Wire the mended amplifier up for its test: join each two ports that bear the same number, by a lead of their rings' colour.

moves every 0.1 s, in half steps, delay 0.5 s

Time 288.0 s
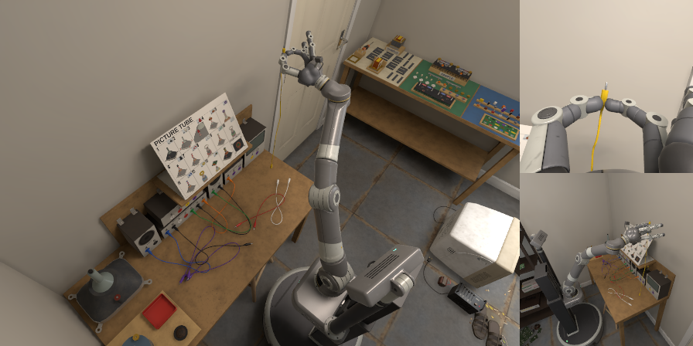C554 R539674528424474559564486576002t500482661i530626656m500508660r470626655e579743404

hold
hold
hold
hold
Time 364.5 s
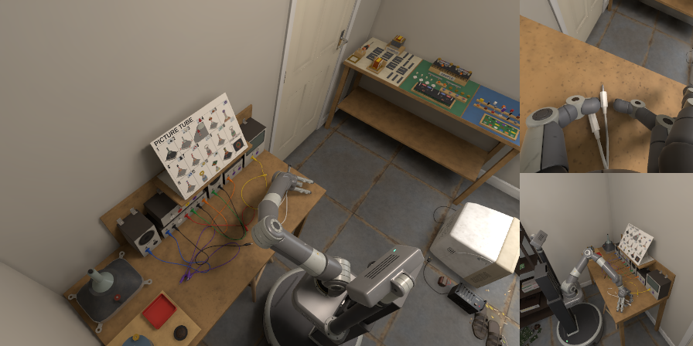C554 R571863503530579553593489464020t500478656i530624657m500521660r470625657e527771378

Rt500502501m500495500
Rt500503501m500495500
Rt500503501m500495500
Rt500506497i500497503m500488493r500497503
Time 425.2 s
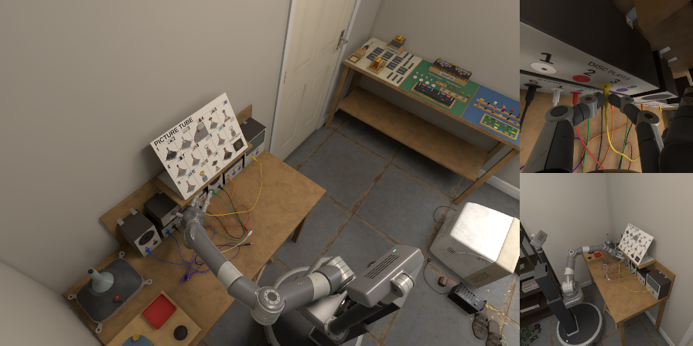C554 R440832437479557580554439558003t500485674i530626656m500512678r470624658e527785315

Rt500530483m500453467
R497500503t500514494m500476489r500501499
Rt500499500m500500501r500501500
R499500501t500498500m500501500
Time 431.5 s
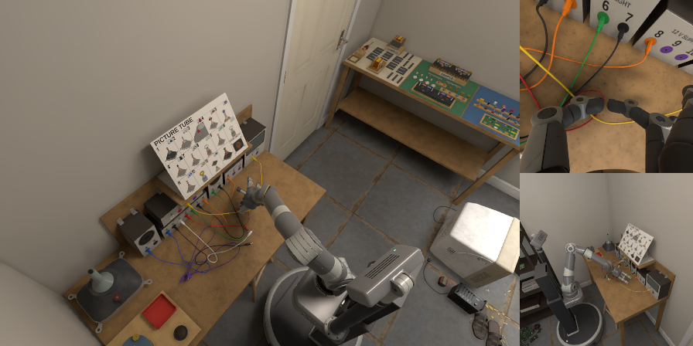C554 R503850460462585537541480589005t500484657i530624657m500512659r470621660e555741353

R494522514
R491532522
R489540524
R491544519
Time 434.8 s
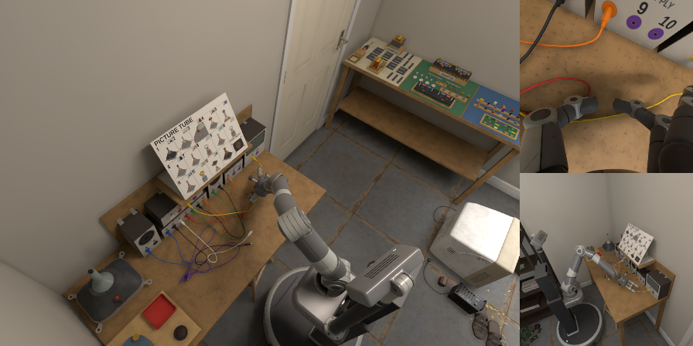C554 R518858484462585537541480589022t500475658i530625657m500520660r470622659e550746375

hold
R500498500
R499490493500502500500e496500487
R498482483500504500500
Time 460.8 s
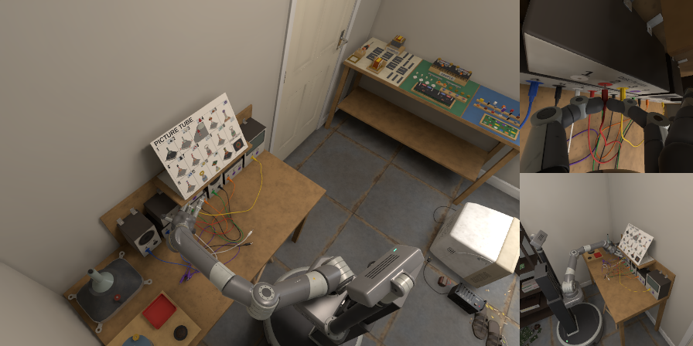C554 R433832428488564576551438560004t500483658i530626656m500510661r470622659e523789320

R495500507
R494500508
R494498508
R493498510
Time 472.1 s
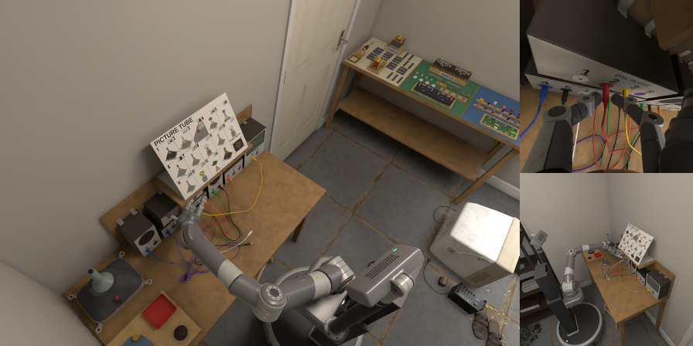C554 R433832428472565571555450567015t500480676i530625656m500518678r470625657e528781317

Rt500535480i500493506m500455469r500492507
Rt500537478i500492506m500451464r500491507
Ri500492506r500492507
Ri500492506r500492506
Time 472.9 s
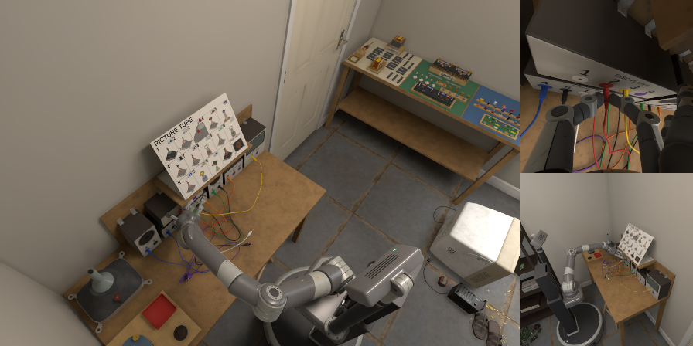C554 R433832428472565571555450567004t500485675i530617663m500513677r470617664e528781317

Ri500508495r500509494
R501498499i500520486r500520486
Ri500520485r500518486
Ri500514489r500513489
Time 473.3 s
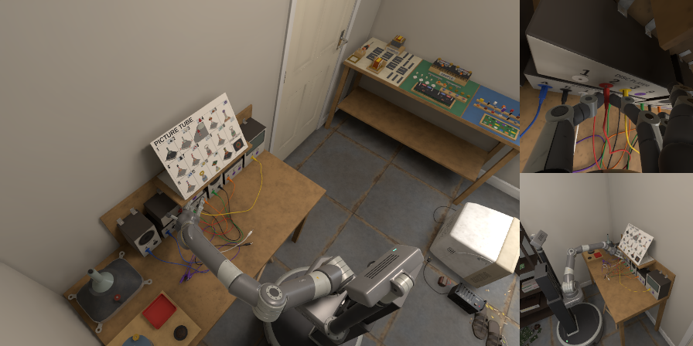C554 R433832428472565571555450567004t500485675i530607670m500513677r470607670e528781317

hold
hold
hold
hold
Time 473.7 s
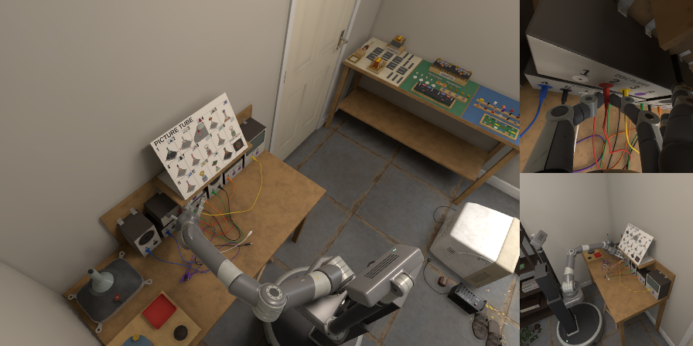C554 R433832428472565571555450567004t500485675i530617664m500513677r470617663e528781317

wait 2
R497498503
R493496507
R490496509
R488496511
hold
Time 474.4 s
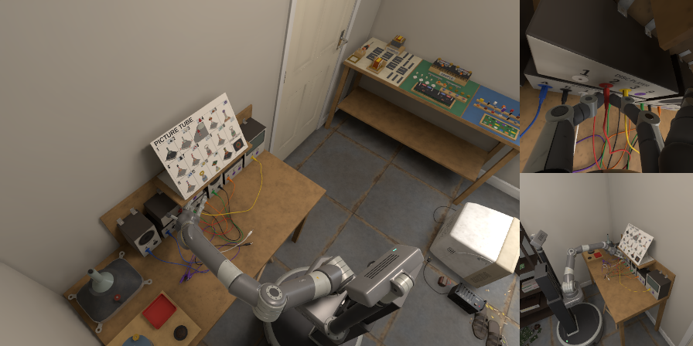C554 R433832428472565571555450567004t500485675i530626655m500513677r470626656e528781317

hold
R490496509
hold
R488494511
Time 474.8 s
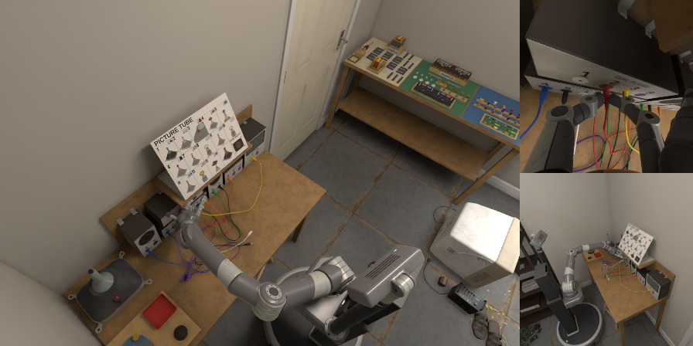C554 R432832428473565571555450567004t500486675i530626655m500513677r470626656e528781318

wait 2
R487494512
hold
R485494514
hold
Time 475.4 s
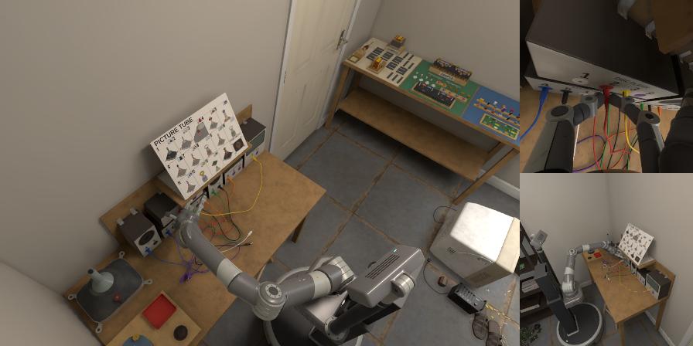C554 R432831428473566571555450567004t500486675i530626655m500513677r470626656e527781318

R485492514
hold
hold
R485494514
R484494515
hold
R482494516
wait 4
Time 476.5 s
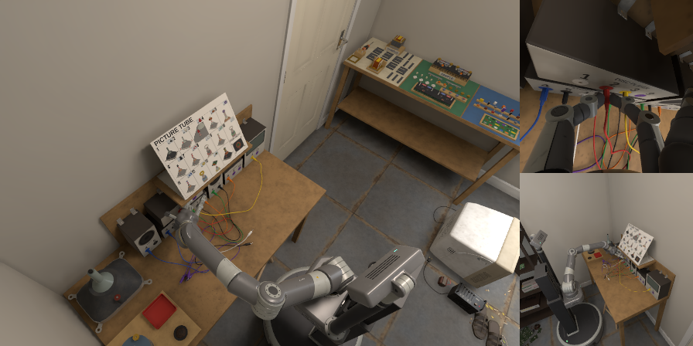C554 R431831429473566570555450567004t500486675i530626655m500513677r470626656e527781319

R484494518
hold
R484494518
hold
R484494518
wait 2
R490496512t500527486m500460476
R494498505t500509496m500485494
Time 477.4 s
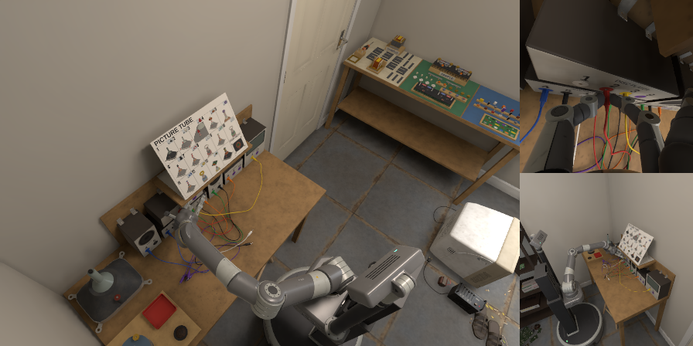C554 R431831429473566570555450567004t500486674i530626655m500513677r470626656e527781319

R497500503t500499500m500500501
R499500501t500498500m500501500
R499500501t500497500m500502500
R500502500t500496500m500503499
R504502499t500494500i500499501m500504499r500500501
R509502498t500495501m500504500
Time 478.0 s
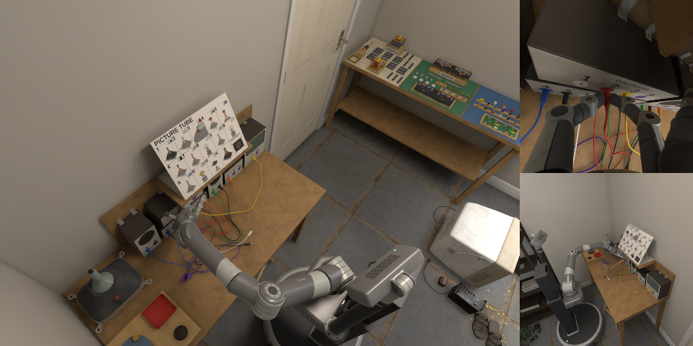C554 R431831429473565571555450567006t500485675i530626655m500514678r470626656e527781319

R507500499
Rr500498501
hold
Rr500502498
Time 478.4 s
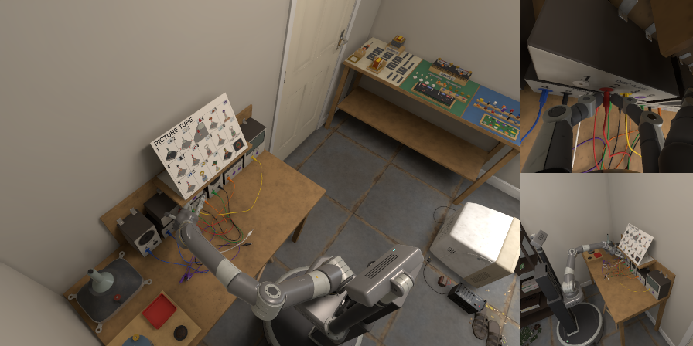C554 R431832429472565571555450567013t500481675i530626656m500517678r470626656e527781318

hold
hold
R503500500t500505500m500496500r500503497
Rr500502498
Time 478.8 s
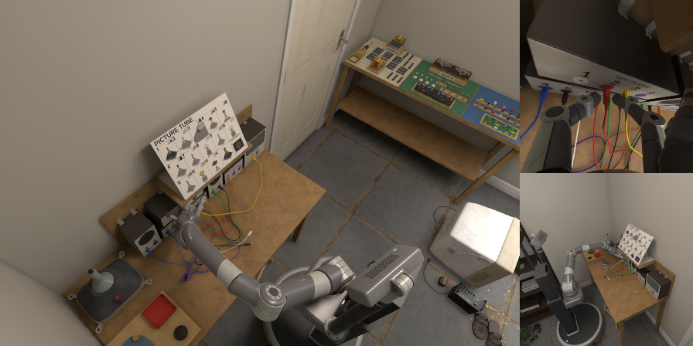C554 R432832428472565571555450567019t500478676i530625656m500520678r470623659e528781317

R501498501m500496500
Rt500505500m500496500
Rt500502500m500496500
Rt500499500m500496500
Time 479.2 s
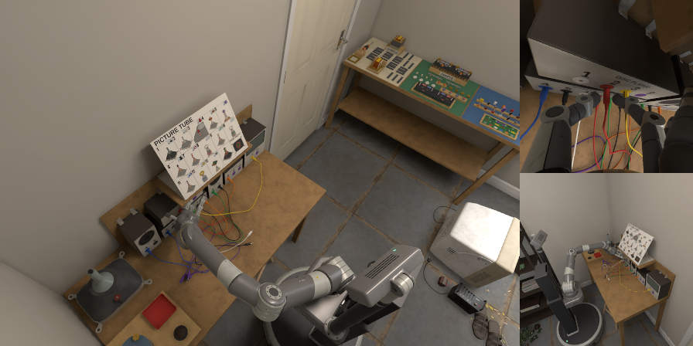C554 R432832428472565571555450567019t500478676i530625656m500521678r470623659e528781317

Rt500506498i500499501m500491497r500502498
Rt500521491i500496504m500471485r500499501
Rt500533482i500492507m500456470r500496504
Rt500536478i500491507m500451464r500493506
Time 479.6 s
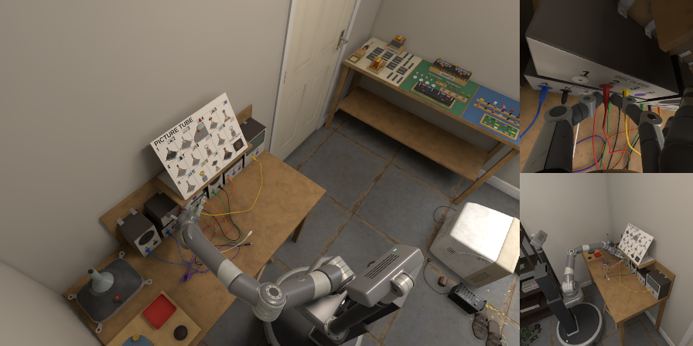C554 R432832428472565571555450567010t500483676i530625656m500516678r470622659e528781317

Rt500535479i500492506m500450464r500491507
Ri500492506r500492506
Ri500492505r500494504
Ri500492505
Ri500492505r500496502
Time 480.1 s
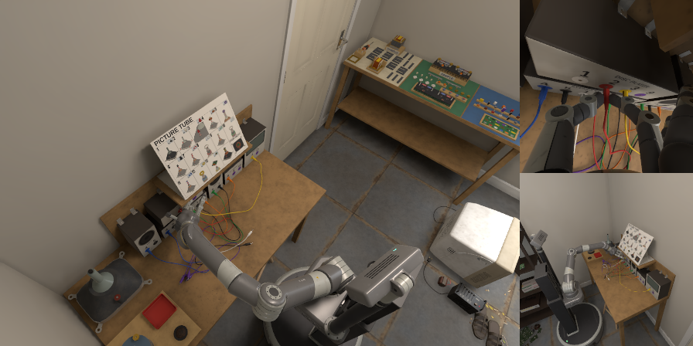C554 R432832428472565571555450567005t500485675i530622660m500513677r470620661e528781317

Ri500492505r500495503
Ri500492504r500494504
Rt500534480r500494503
hold
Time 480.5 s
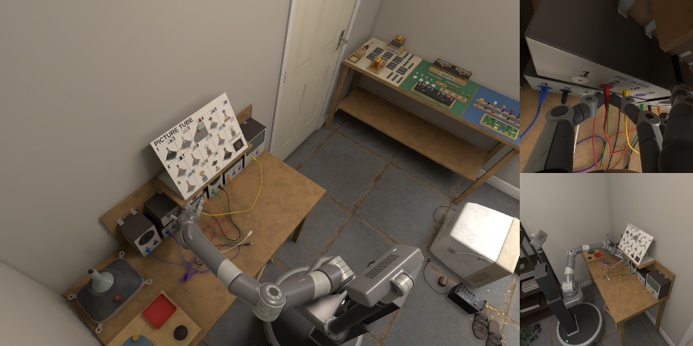C554 R432832429472565571555450567004t500486675i530609669m500513677r470609669e528781317

R503498500i500495502r500498501
Rr500496501
hold
hold
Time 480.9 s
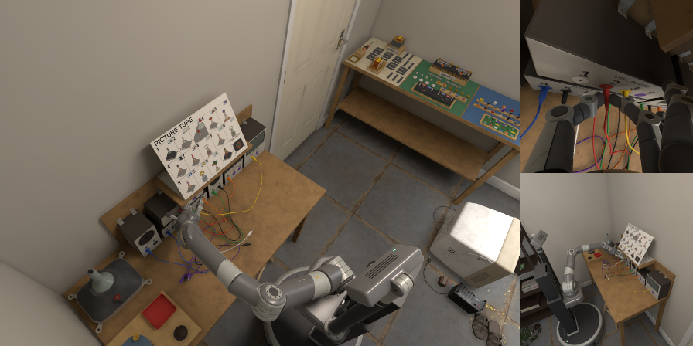C554 R432832429472565571555450567004t500486675i530600674m500513677r470604672e528781317

Ri500515492r500517490
Ri500521487r500521487
Ri500521486r500521486
Ri500519485r500515489
Ri500512490
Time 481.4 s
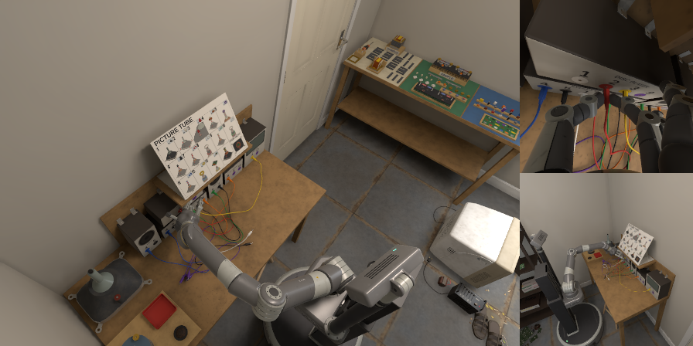C554 R432832429472565571555450567004t500486675i530598675m500513677r470597675e528781317

Ri500505495r500506495
hold
Ri500501499
hold
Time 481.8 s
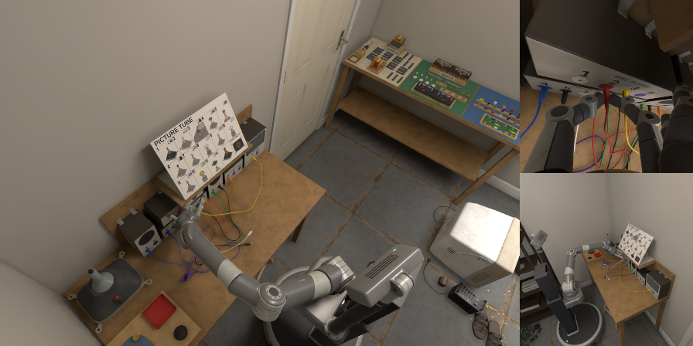C554 R432832429472565571555450567004t500486675i530616664m500513677r470616664e528781317

hold
R497498503
R493496507
R491496508
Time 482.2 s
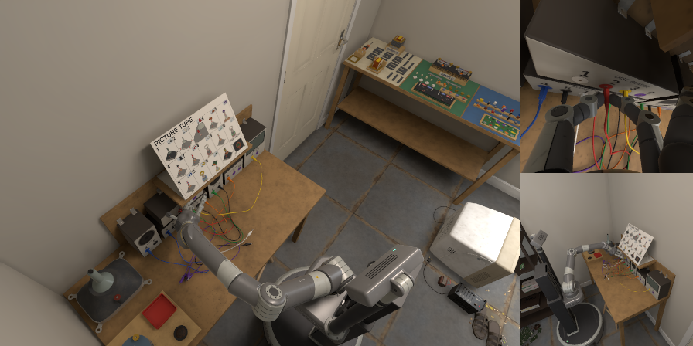C554 R432832429472565571555450567004t500486675i530623658m500513677r470626656e528781317

R491496511
R491496511
hold
hold
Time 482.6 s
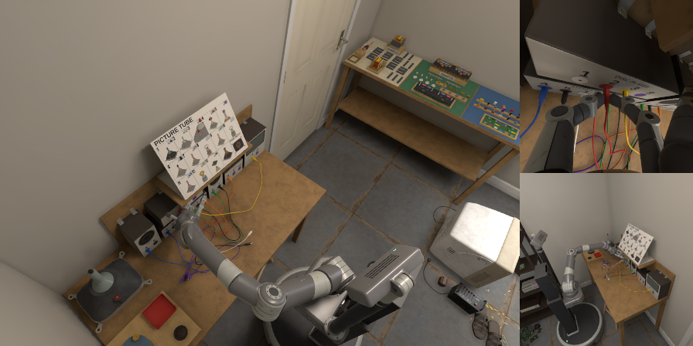C554 R432832429472565571555450567004t500486675i530625656m500513677r470626655e528781318

R488496511
hold
hold
R487496512
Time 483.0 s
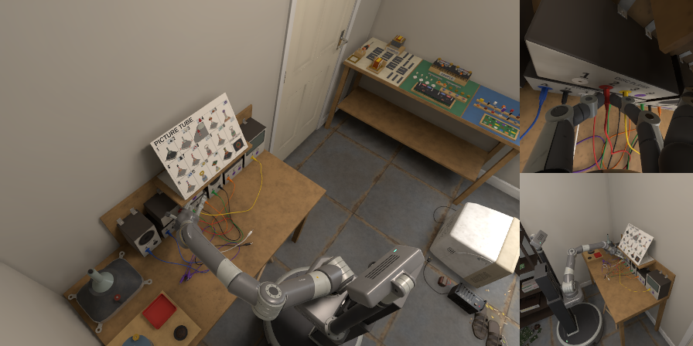C554 R432832429473565571555450567004t500486674i530625656m500513677r470626655e527781318

hold
hold
hold
R487496515
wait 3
R485498516
hold
hold
R485498516
hold
hold
R485498516
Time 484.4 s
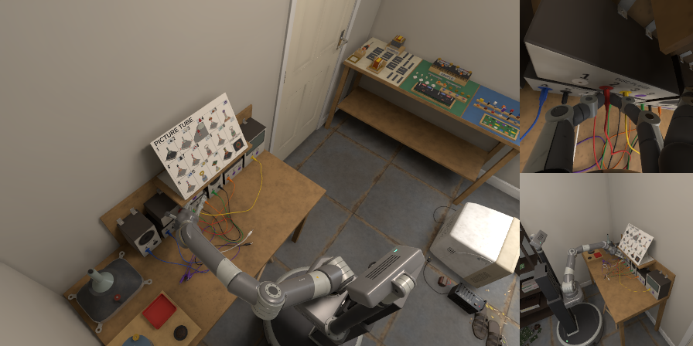C554 R431832429473566571555450567004t500486674i530625656m500513677r470626655e527781319

R484498518
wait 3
R489496515
hold
hold
R493496510t500518492i500501499m500471486
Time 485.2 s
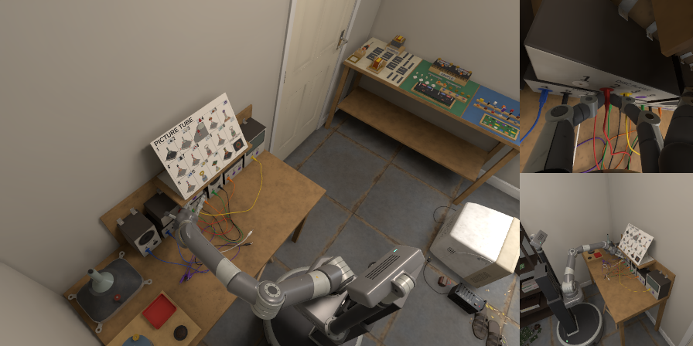C554 R431832429473565571555450567004t500486674i530626656m500513677r470626655e526782319

R495498507t500500499i500501500m500499500
R497500503t500499500m500501500
R500500500t500498500m500502500
R506500495t500497500m500503500
R513498488t500494500i500500501m500505500
R525496477t500493501m500505500r500499501
R534494466t500495501e529490460
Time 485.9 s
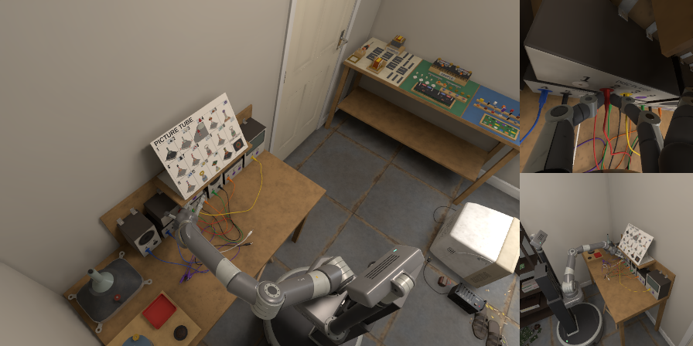C554 R431832429473565571555450567006t500485675i530625656m500514678r470626655e527782319

R536486459e533490456
R533478456r500499501
R529474457
R523474463
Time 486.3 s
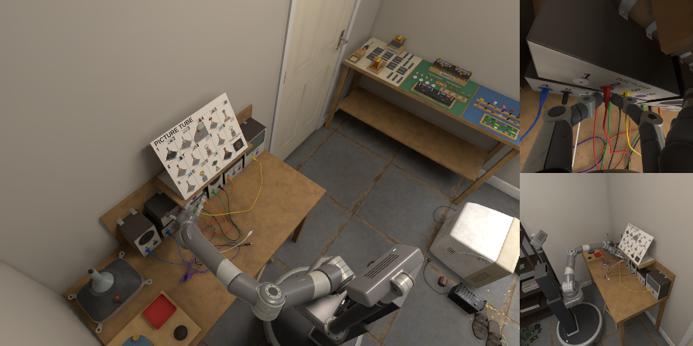C554 R431832429472565571555450567012t500482675i530626656m500517678r470626655e528781317

R515480475
R509488483
hold
R501498499
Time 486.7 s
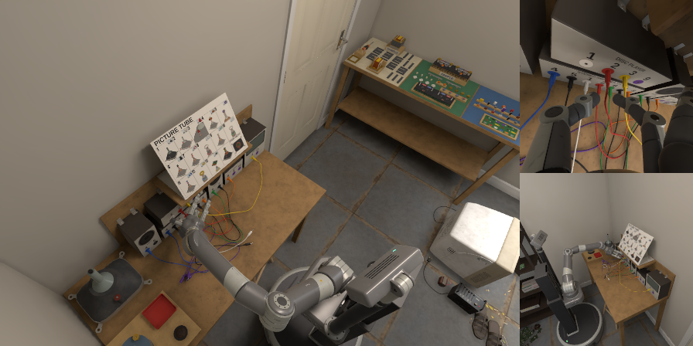C554 R439829420472565571555450567021t500477675i530624658m500521678r470625656e535778308

hold
hold
Rt500499500m500501500
Rt500489504m500510503
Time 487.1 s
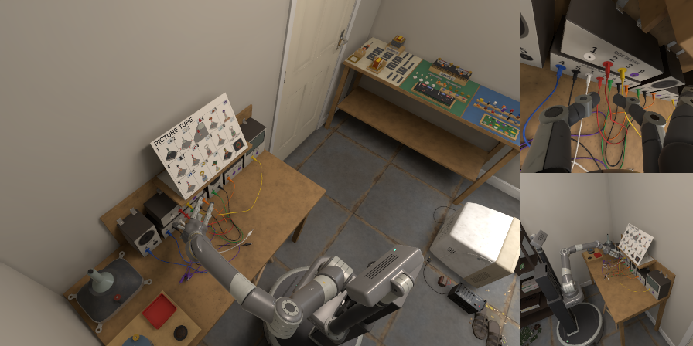C554 R443825413472565571555450567021t500477675i530624658m500522678r470625657e540776303

Rt500467508m500532507
Rt500445504m500553503
Rt500446498m500556496
Rt500457492m500539493
Rt500476493
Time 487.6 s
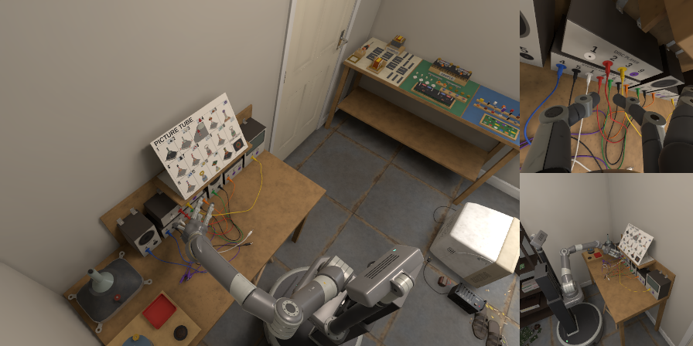C554 R443824413472565571555450567022t500477676i530624658m500522678r470625657e540776303

Rt500488496m500507498
hold
Rt500503500m500498499
Rt500505501m500490503
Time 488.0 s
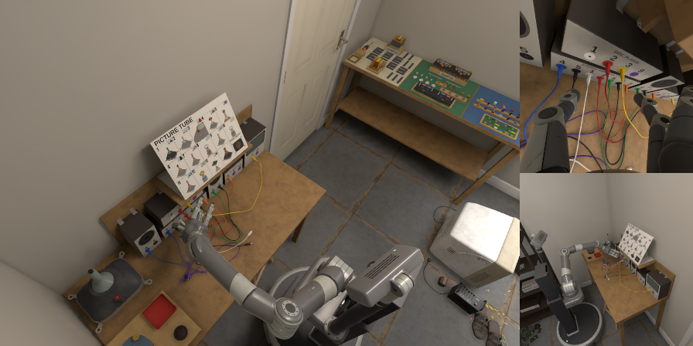C554 R443824413472565571555450567117t500431683i530624658m500571683r470625657e540776303

Rt500526508m500477507
Rt500534509m500477506
Rt500531507m500476504
Rt500521503m500476503
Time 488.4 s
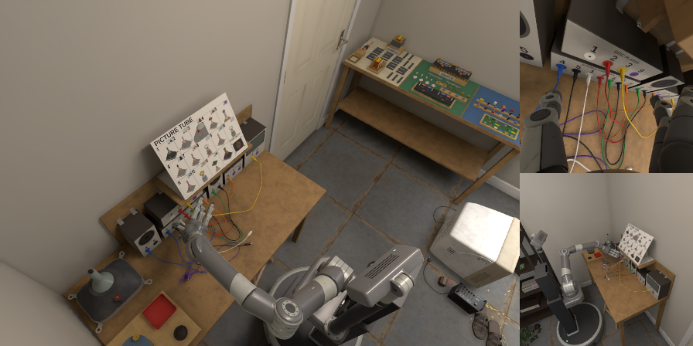C554 R443824413472565571555450567152t500408676i530624658m500591678r470625657e540776303

Rt500513500m500476501
Rt500511499m500477499
Rt500511498m500484498
Rt500513497m500488497
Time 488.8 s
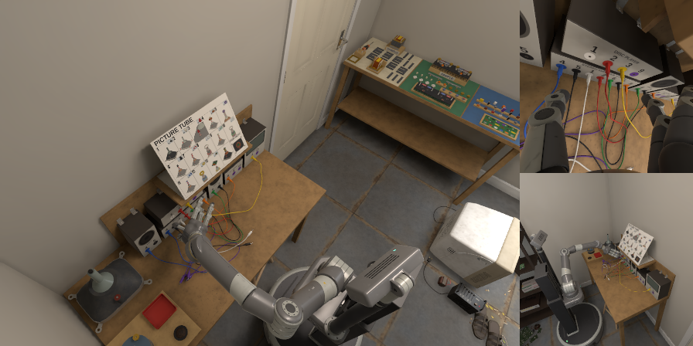C554 R443824413472565571555450567121t500427682i530624658m500571684r470625657e540776303

Rt500515496m500491497
Rt500515495m500492497
Rt500514494m500493497
R501498499t500497492m500510493
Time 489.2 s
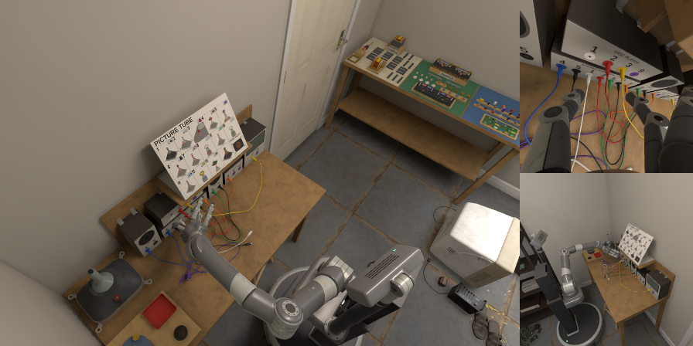C554 R443824413472565571555450567070t500449685i530624658m500543685r470625657e540776303

R510492493499504501500t500492487m500508479
R523488487497512503500t500493482m500507481
R544496486493528504500t500498484m500500487
R565510491490544507500t500503489m500493496
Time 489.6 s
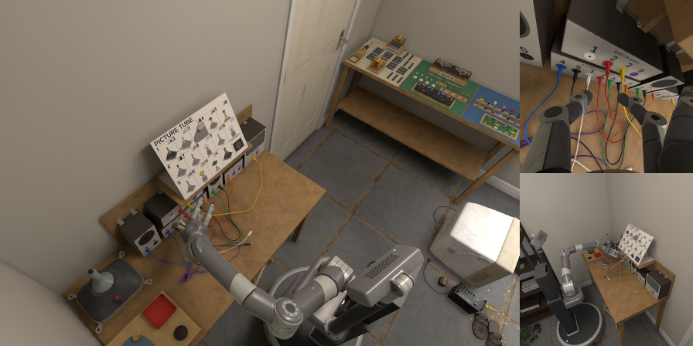C554 R443824413472565571555450567041t500465681i530624658m500529682r470625657e540776303

R575522499490556509500t500503495m500488499
R578528502490562509500t500502499m500490500
R576530503491564511500t500504502m500495500
R576530503492564512500t500507501m500498500
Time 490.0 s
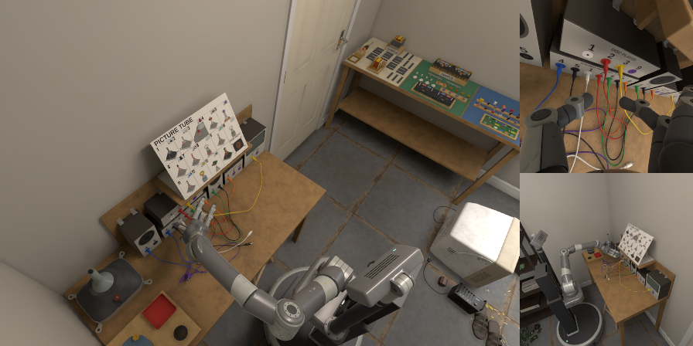C554 R445823412473565571557451566043t500465671i530624658m500532668r470625657e542776302

R576530503494564514500
R576530503494564514500
R576532503495564513500t500504500
R573532503498564513500t500500499i500500499m500497499r500499501
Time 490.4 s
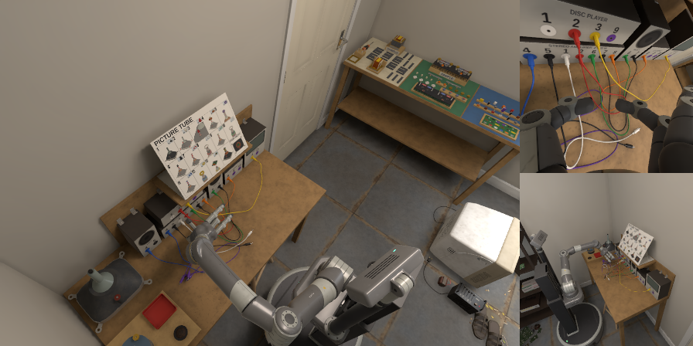C554 R460826411494569572579460545033t500468656i530624658m500525660r470625657e539784298

R573532503501566513500t500504498i500498502m500490496r500496504
R573532503502564511500t500501499i500501499m500497499r500499500
R568536506504560510500t500501501i500505496m500503501r500501499
R562538508502554509500i500504496
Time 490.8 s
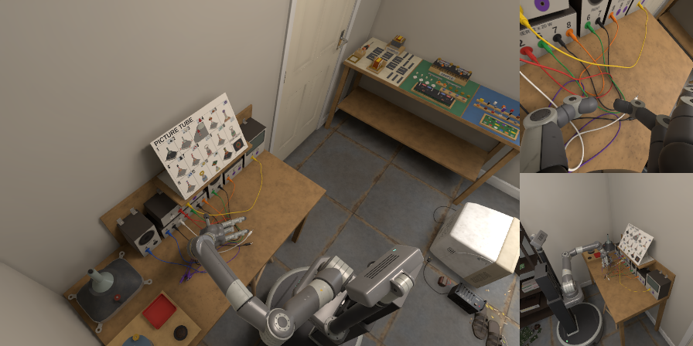C554 R479833411522574563596473499024t500474658i530624658m500521660r470625657e535792299

R546536509501538504500i500502498r500505496
R528528507501520501500
R511516503r500502498
R504504502
